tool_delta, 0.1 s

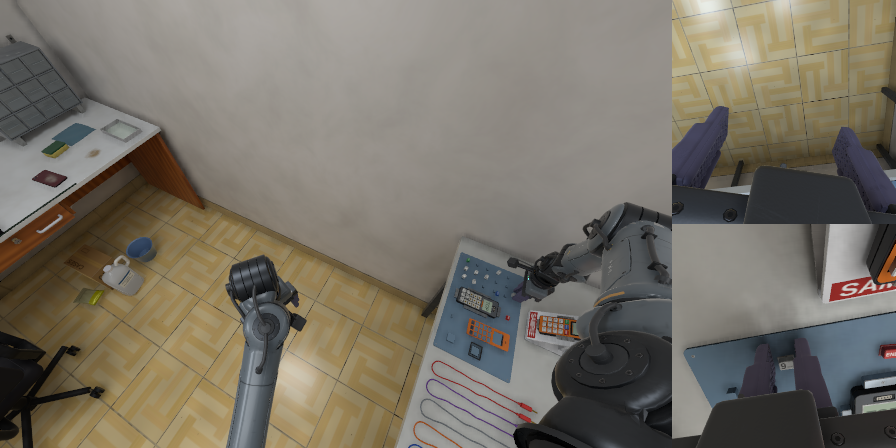R 620 910 349, 0 100 0, -47 0 -88, 20. L -141 656 201, 0 100 0, 74 0 68, 94. Base. Camera 1730, 0 82 58, 100 0 0

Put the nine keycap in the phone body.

R500500500500500500489 L500500500 B500500500
